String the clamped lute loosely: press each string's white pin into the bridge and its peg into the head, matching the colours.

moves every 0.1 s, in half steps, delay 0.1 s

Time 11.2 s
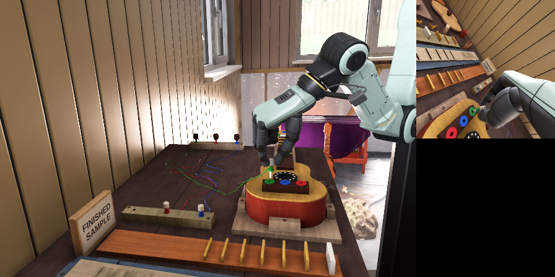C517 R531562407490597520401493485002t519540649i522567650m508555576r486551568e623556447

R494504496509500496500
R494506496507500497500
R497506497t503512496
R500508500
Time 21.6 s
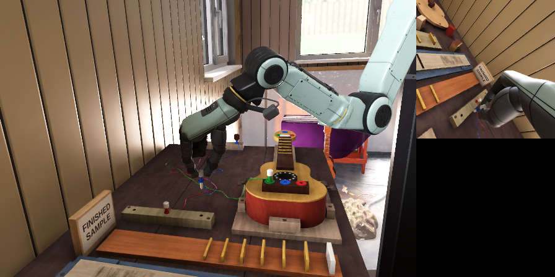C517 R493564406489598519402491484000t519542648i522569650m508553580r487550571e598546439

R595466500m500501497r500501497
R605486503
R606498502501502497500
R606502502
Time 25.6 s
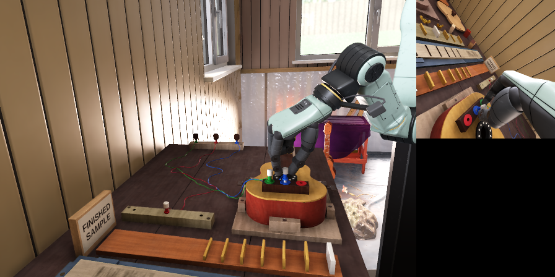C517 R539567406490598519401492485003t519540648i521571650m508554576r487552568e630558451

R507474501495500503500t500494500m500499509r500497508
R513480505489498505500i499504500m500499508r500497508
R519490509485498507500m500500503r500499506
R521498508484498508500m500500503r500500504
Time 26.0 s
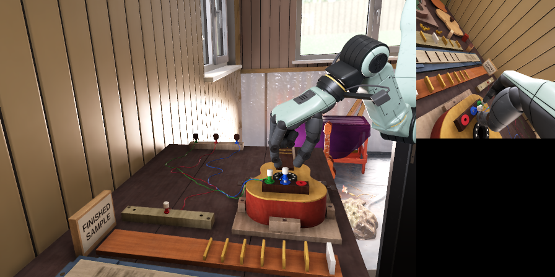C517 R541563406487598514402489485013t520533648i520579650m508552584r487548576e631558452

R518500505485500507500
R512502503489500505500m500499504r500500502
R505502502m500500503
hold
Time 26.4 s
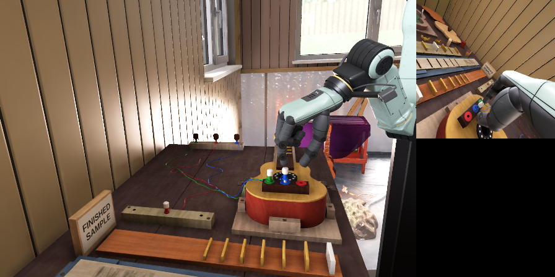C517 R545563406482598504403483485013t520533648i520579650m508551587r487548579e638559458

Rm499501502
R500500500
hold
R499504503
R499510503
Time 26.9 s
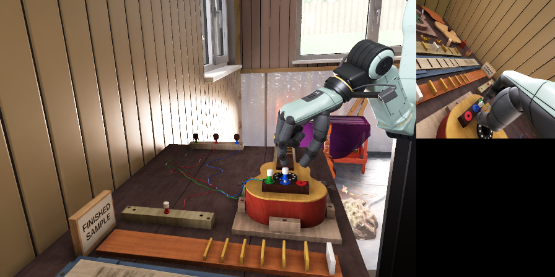C517 R544563407482598504403483486013t520533648i520579650m508552589r487548580e638559459

R501512502
R502510499
R506518499
R509528500i500499500
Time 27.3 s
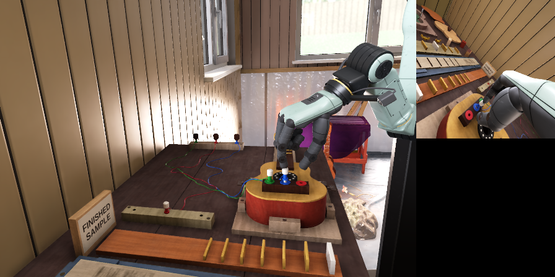C517 R544564407481598504403482486014t520533648i520580650m508552590r487548580e639559460

R507528501
R504528500i501496499
Ri501495499
Ri501494499
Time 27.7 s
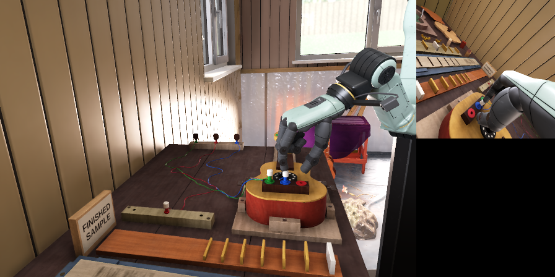C517 R545566407480598504403480486015t520533648i520582650m508552590r487548580e642559462

hold
Ri501493499
R503518501i501496500
R503508501t500504499i501494499m500500498r500500498
R500494500t500508498i501491498m500500496r500500496
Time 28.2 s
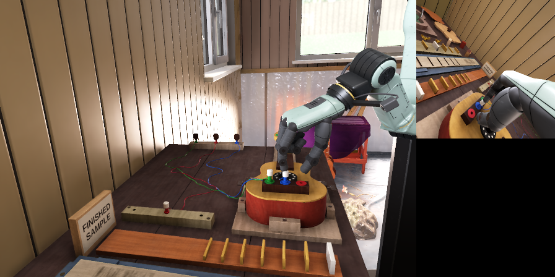C517 R545566407480598504403480486015t520533648i520583650m508552590r487548580e642559462

R480478500t500499501i500497500m501500500r500500501
R454466501503500497500t500496501i500498500m500500502r500500502
R427476503505500497500
R406492501507500497500i500501500
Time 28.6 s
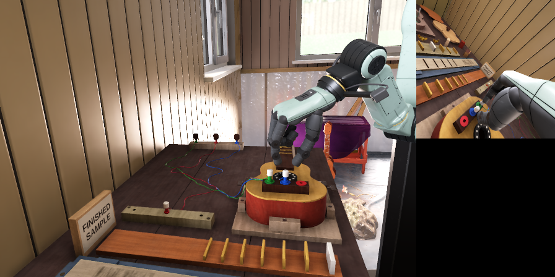C517 R539561407482598505403483485013t520534649i520579650m508552589r487548580e636559457

R397502501507500497500
R395502502505502497500
R398502503505502497500
R398502503506500499500
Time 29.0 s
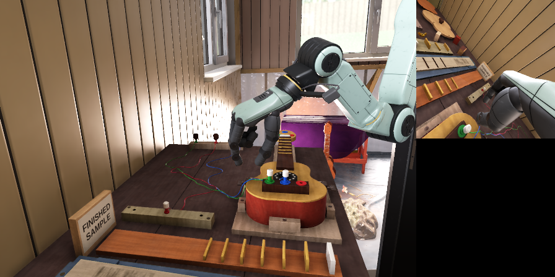C517 R517562408486598510402487485014t520533649i521580650m508552590r487549580e619555448

R397502501504500500500
R397504501504500500500
R398504503506500499500
R400504502506500499500
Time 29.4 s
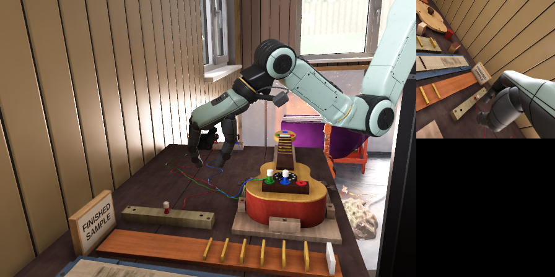C517 R494562409488598515402490485014t520533649i521580650m508552590r487549580e602548443

R403512500504500500500
R410526502504500500500
R432546500
R453562499502500504500
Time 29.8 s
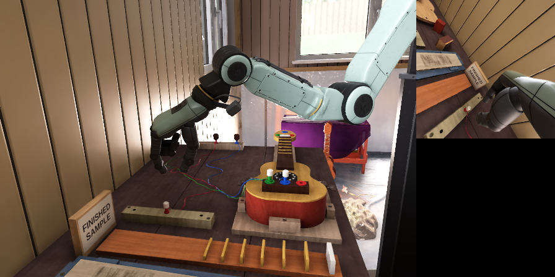C517 R474566411490598519401493485014t520533649i521580650m508552590r487549580e586539439

R478572499
R493568499501500502500
R499554498
R501536497
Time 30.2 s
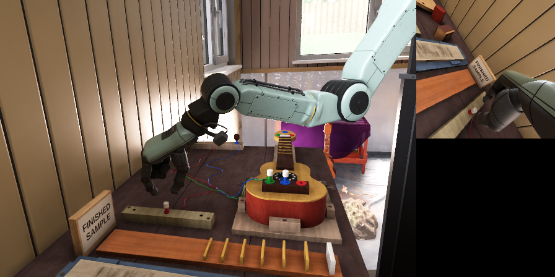C517 R469581411490597520401493485014t520533649i521580650m508552590r487549580e583537439

R502520499
hold
hold
hold
hold
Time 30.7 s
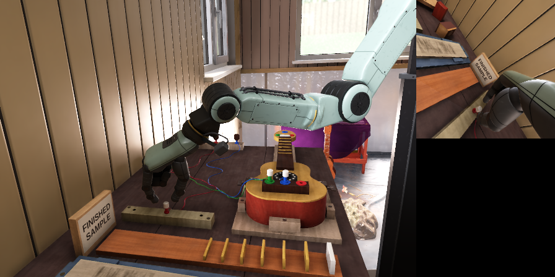C517 R469584411490597520401493485014t520533649i521580650m508552590r487549580e584537440

R502506499t500504500i500497500
R502512499t500505500i500495500
R501516497t500505500
R499516498t500504500i501495500
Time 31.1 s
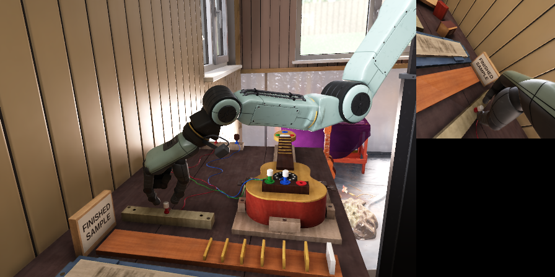C517 R470586411490597520401493485009t520536649i521577650m508552590r487549580e584538440

R500512500t500504500i501495500
Rt500504500i501495500
R500502500t500504500i500495500
Rt500504500i500495500
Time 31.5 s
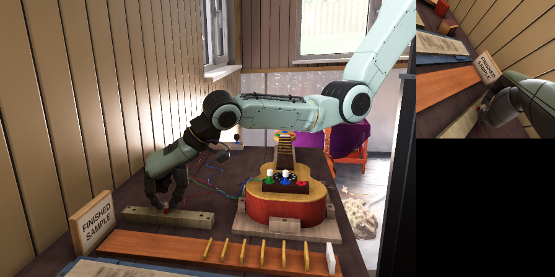C517 R470588411490597520401493485002t520541649i522571650m508552590r487549580e585538440

Rt500502499i500498499
R500498500t500506498i501494498m500500497r500500498
R500486500t501511496i502490496m500499496r500500496
R500470500
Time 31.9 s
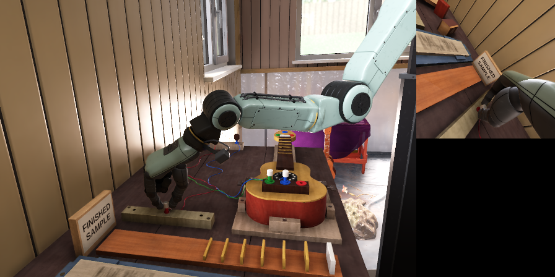C517 R469588410490597520401493485000t519541648i522570650m508552588r487549579e584538440

R500452500t502511497i502489497m500500496r500500496
R502436499m500500496r500500497
R504416500r500500497
R511402499m500500496r500501497
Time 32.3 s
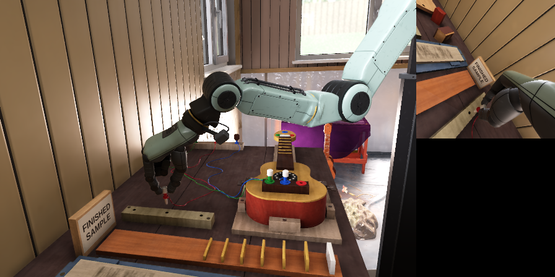C517 R470576410489597520401492485000t519542648i522569650m508552583r487549574e584537439

R534404498
R562418496i501490496m500500496r500501497
R588448495
R604476492m500501497r500501497
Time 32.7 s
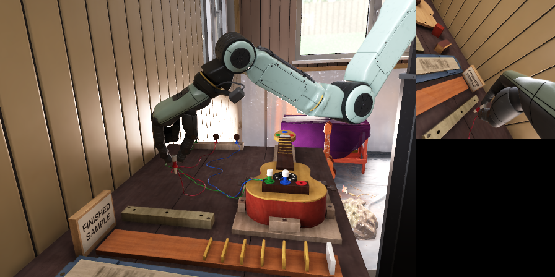C517 R479557410489597519402491485000t519542648i522569650m508552579r487550571e585538438

R610494491
R611500493
R611502493m500501498r500501499
R613502492
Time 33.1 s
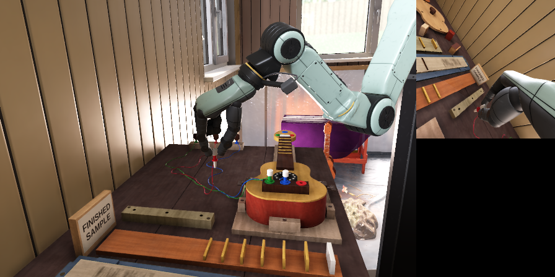C517 R503555407488597519402491485000t519542648i522569650m508553577r487551568e600547440

R613502492
R613502492
R611502493
R609504492
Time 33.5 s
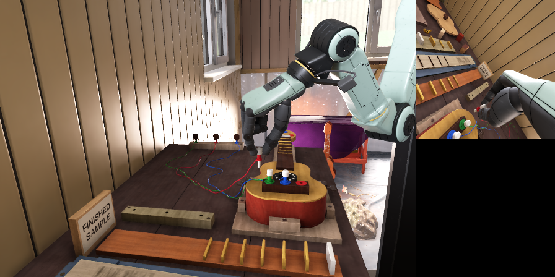C517 R528555405488597519402491485000t519542648i522569650m508554575r487551568e615553443

R600516492
R583528495
R549534497
R517532499
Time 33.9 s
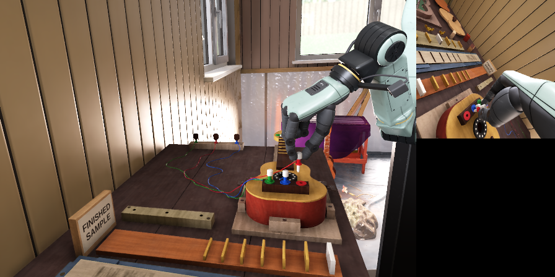C517 R547559403489597520402492485000t519542648i522569650m508554575r487551568e629557449

R500520500
hold
R500502500
hold
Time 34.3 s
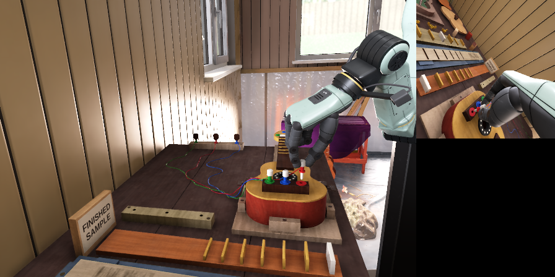C517 R548562403489597520401492485000t519542648i522569650m508554575r487551568e632558451

hold
hold
hold
R500506500
R498512501
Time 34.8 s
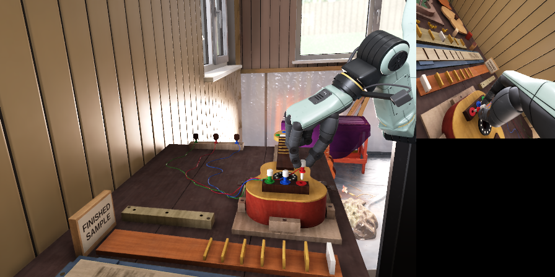C517 R548562403490597520401493485000t519542648i522569650m508554575r487551568e632558451

R498514501
R498514501
Rt503511497
hold
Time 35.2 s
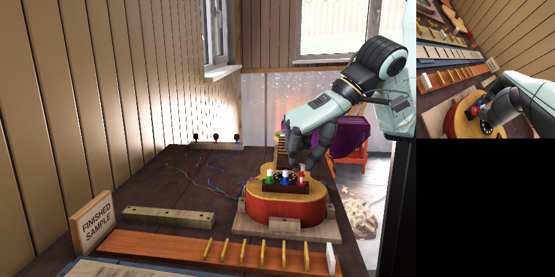C517 R548565403490597520401493485000t519542648i522569650m508554575r487551568e633558452

hold
R500504500t503517495i502485495m500500501
R500508500t504520493i503482493
R500510500
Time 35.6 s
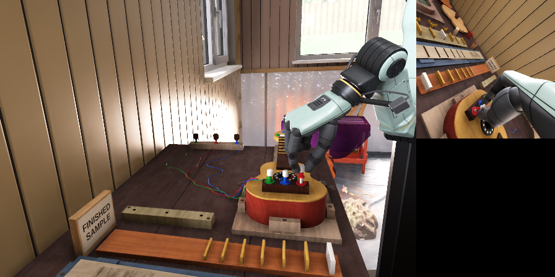C517 R548566403489597520401492485000t520542648i522569650m508554576r487551568e633558453

R500512500
R500512500500500500500i503481493m500500499
hold
R500506500
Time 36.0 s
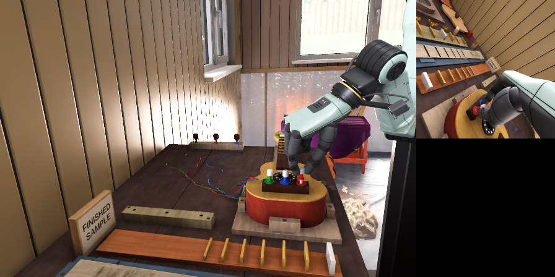C517 R548567403489597520401492485000t520543648i522569650m508554576r487551568e634558453

hold
hold
R500506500t502510497i502490497
Rt499500500i500499500
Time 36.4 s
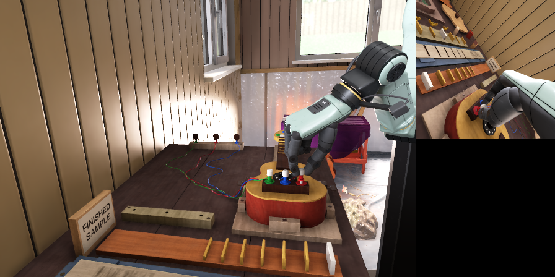C517 R548567403489597519401492485000t520543648i522569650m508554575r487551568e634558453

Rt500499500i500501500
hold
R501504502t501499500i500501500
R501500502t501499500
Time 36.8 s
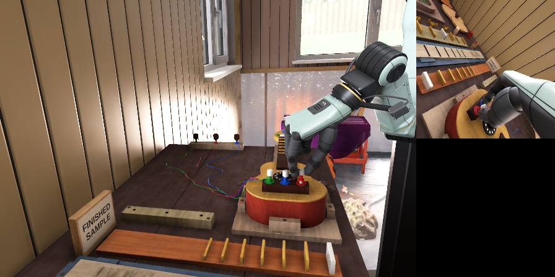C517 R548568403489597519401492485002t519541648i521571650m508554575r487551568e634558453

R500488500t501495500i499505500m500500501r500500501
R500476500t500492500i498508499m500500502r500498505
R507474501495500503500t500494500i499507499m500499509r500499506
R515478504487500506500m500499506r500499506
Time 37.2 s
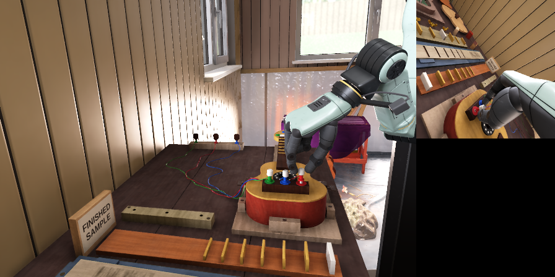C517 R548565403489597520401492485008t520537648i521575650m508554576r487551569e633558453

R520488506484498508500i500501500m500499509r500499506
R521498508484498508500m500500506r500499505
R517502508487500506500m500500506r500499504
R511502504491500504500
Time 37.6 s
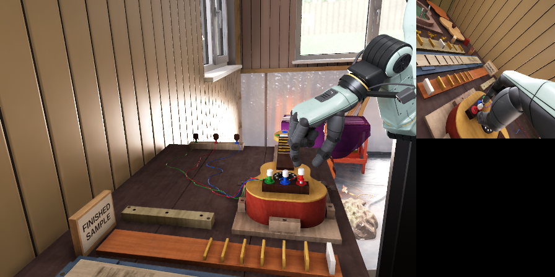C517 R551562404484598509402485485013t519534648i520580650m508552586r487549577e639559458

R505502502495498503500
Rm500500501
hold
hold
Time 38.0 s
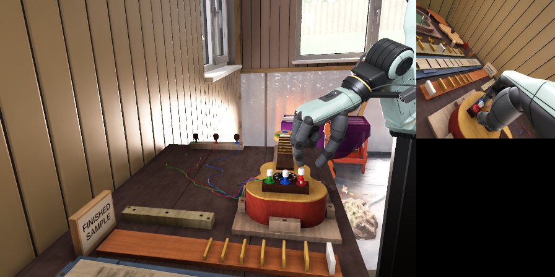C517 R553563404482598504403482485013t519534648i521580650m508552589r487549579e642559462

R498506501r500500501
R498510501
R500510500
R503510501
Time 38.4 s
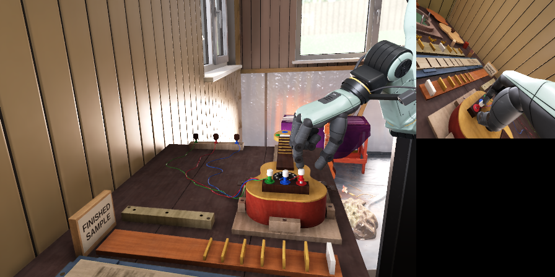C517 R553564405482598504403483485013t519534648i521580650m508552589r487549580e643559462

R507518501i500499500
R509526500
R507528501i500497500
R504528500i501495500
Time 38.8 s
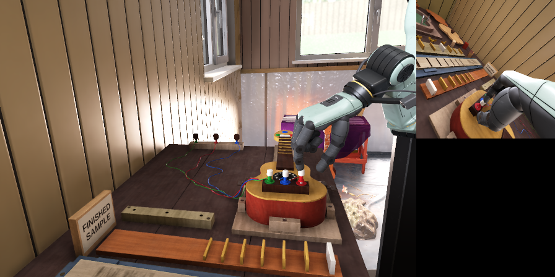C517 R554565405480598503403481485014t519534648i520583650m508552590r487549580e644559464

Ri501494500
Ri501493500
R503520501
Ri501492499
R503518501t500497500i501494499
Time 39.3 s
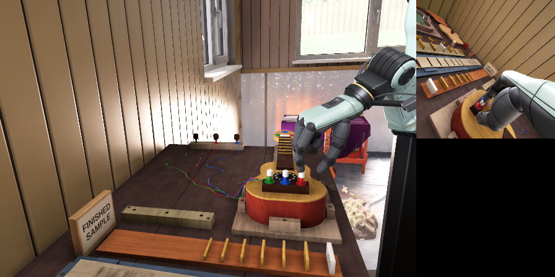C517 R554566404479598503403480485014t519534648i520582651m508552589r487549580e645559465

R503506501
R500492504502502495500
R488476526500510496500
R475466551499518498500i500495499
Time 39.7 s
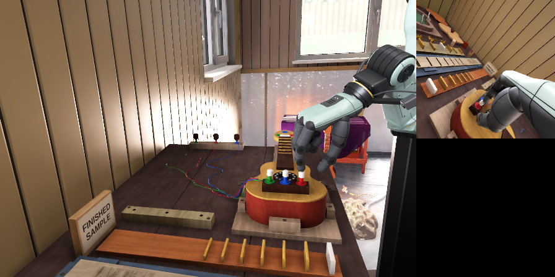C517 R553565405481598504403482487015t519531648i521579650m508552589r487549580e645559464

R462476575497526499500i499502500
R452494592497532499500i499504500
R448500597498536501500
R448502597498536501500
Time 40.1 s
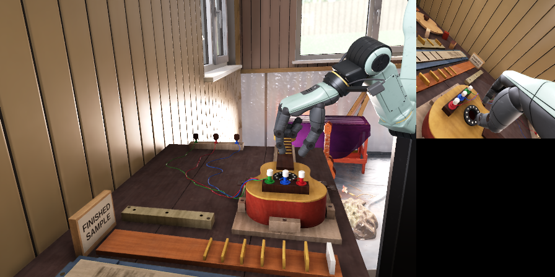C517 R545561423483598505402483507016t519531648i520579650m508552590r487549580e643559463

R450502598498536501500
R448502599498536501500i500501500
R448502597499536503500
R448502597499536503500
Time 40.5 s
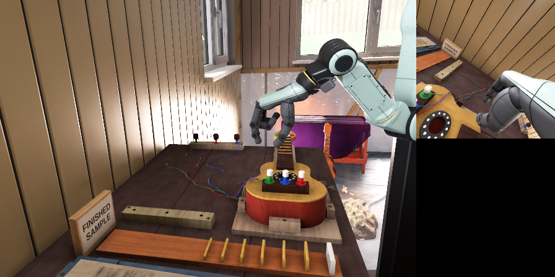C517 R535561444485599507407483534016t519531648i520581650m508552590r487549580e639559461

R448500599499536503500
R448500599498536501500
R448500599498536501500
R448502597499536503500
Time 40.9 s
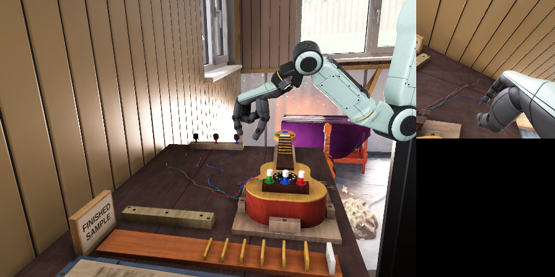C517 R524562466486599508420484557017t519531648i520581650m508552590r487549580e630558460

R448502597499536503500
R448500597498536501500
R448500599498536501500
R448500597499536503500
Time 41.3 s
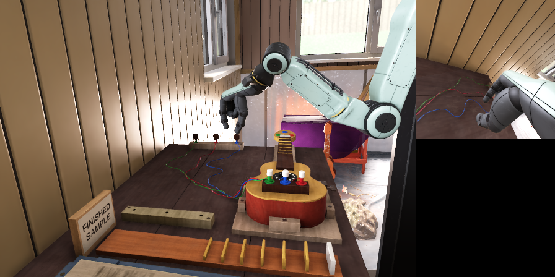C517 R513562488488599509438486577017t519531648i520581650m508552590r487549580e617556462

R448500597499536503500
R448500597498534501500
R448502597498534501500
R447500599499536503500
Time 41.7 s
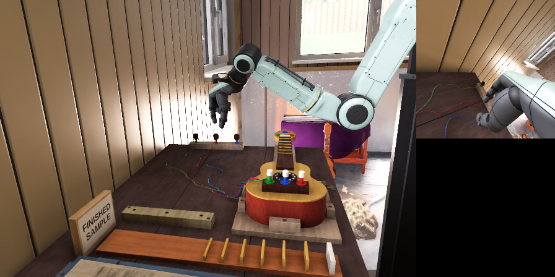C517 R503562509491599509460488591017t519531648i520581650m508552590r487549580e602550467

R447500599499536503500
R447500595498534501500
R451500591498534501500
R453500585499532503500
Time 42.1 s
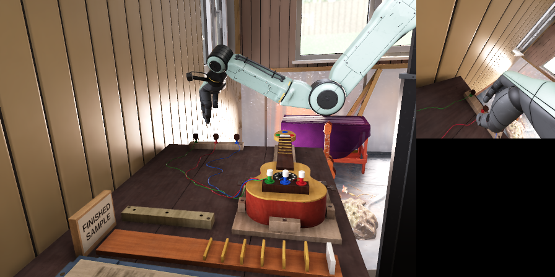C517 R492563531493599509486490598017t519531648i520581650m508552590r487549580e585540476

R458508576499526503500
R466516564499522503500
R470524554501520502500
R475540542500516500500
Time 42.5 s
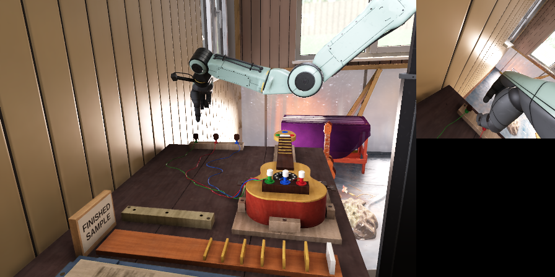C517 R484566547494599508505492600017t519531648i520581650m508552590r487549580e572528485

R481558531500512500500
R488558517501506502500
R494544505
R499526498501500502500
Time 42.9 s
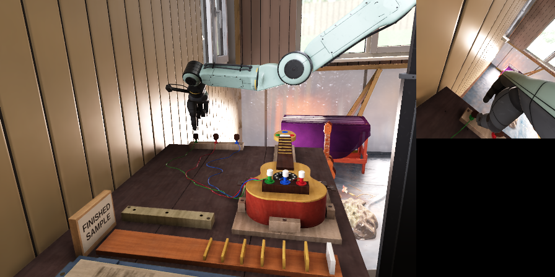C517 R481577553495600508513492599017t519531648i520581650m508552590r487549580e566519489

hold
hold
R498500501
hold
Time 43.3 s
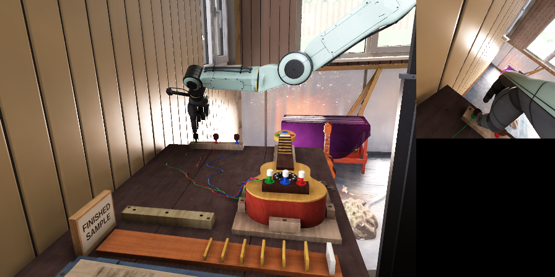C517 R481579553494599509513492599017t519531648i520581650m508552590r487549580e566519489

hold
hold
R501510497t500501500i500498500
R501520497t500504500i500496500
R500522500i500496500
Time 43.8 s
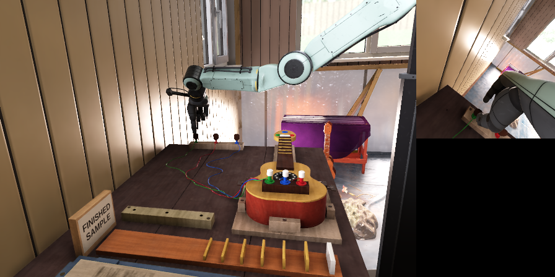C517 R481580553494599509513492599016t519531648i520581650m508552590r487549580e566518489

R498520501t500504500i500496500
R500518500t500503500i501496500
R502514499t500503500i501496500
R500508500t500503500i501495500
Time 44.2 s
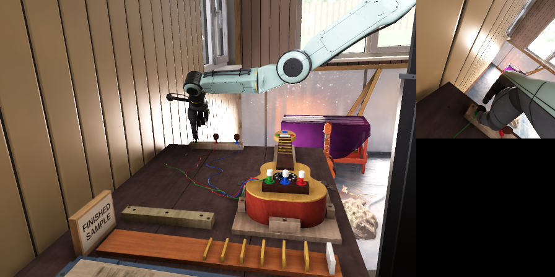C517 R481585553494599509513492599009t520536648i521576650m508552590r487549580e565517489

R500504500t500503500i500496500
Rt500503500i500496500
Rt500503500i500496500
Rt500503500i501495500
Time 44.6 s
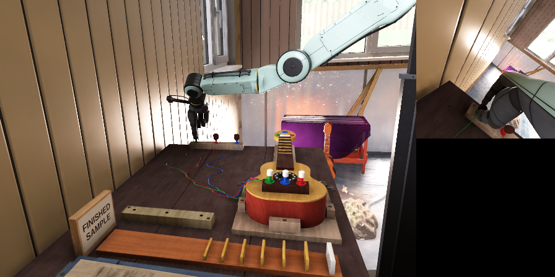C517 R481586553494599509513492599003t520539648i521571650m508552590r487549580e565517489

R502498499t500503500i501495500
R500486500t500503500i501495500
R500472500t500499500i500498500
R500454500t500504499i500495498m500500499r500500499
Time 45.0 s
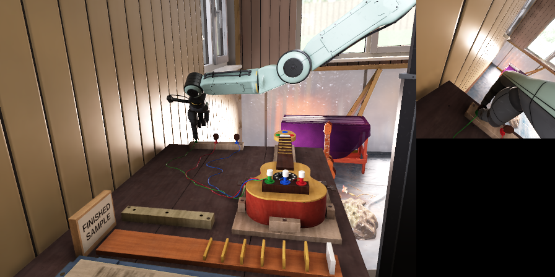C517 R481585553494599509513492599000t520542649i522566651m508552590r487549580e565518489

R504442498t501510497i501491496m500500496r500500496
R511432495t501513496i502489496
R522430490m500500496r500500496
R534436487500498500500t502512496i502489496m500500496r500500497
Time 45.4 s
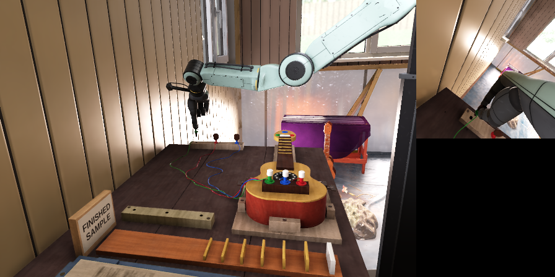C517 R482573553494599509513492599000t519542648i522564650m508552586r487549577e567520489

R548454480499496498500m500500496r500500497
R560470477499494498500m500500496r500500497
R567480474500494500500m500500496r500501497
R578490469499494498500
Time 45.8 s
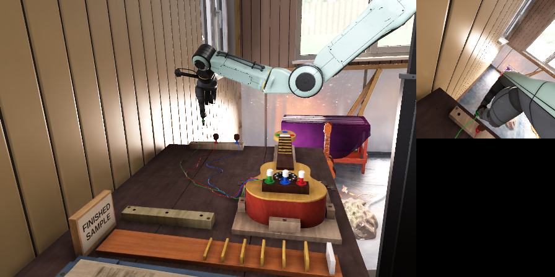C517 R492562549493599509510492599000t519543648i522564650m508552582r487549573e575530486

R587498464499494498500m500500497r500501497
R595502463499492498500
R601504460499492498500m500501497r500501497
R604504459499492498500
